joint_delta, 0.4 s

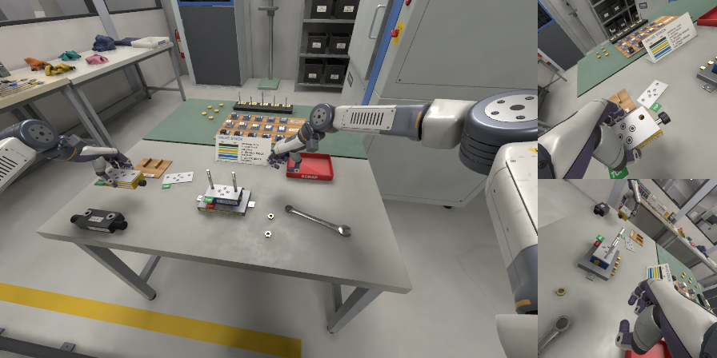R joints 104 27 -120 73 136 -42 -44, 645 -75 93, -1 0 -100, 36 93 0, 16, tips 17 25 107, 17 69 108, 6 44 74, -10 40 66, -22 39 60. L joints 67 60 -57 65 92 -67 -14, 635 457 91, -11 -16 -98, -96 27 7, 50, tips 16 -16 124, 20 -81 125, 4 -81 125, -12 -79 122, -27 -77 109. Torso joints 556. Base. Head -2 43. Camera 133 -3 533, 73 -3 -68, -4 -100 0

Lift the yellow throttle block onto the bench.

R501502500502500501500501t500500499i500500500m500500500r500500500l500500500 L452479511432516540427485t501466490i500520497m501510498r500505499l501501500 B500500500
